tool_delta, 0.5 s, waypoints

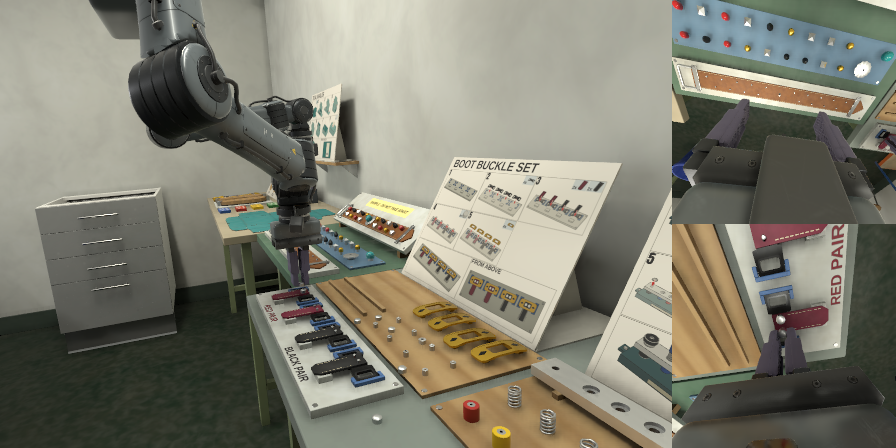R -95 282 858, 0 100 0, -95 0 -32, 11. L -103 128 1284, 0 100 0, 33 0 -94, 94. Base. Camera 1130, -1 20 98, 100 7 0

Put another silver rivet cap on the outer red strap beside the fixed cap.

R500500508500500500490 L500500500 B500500500
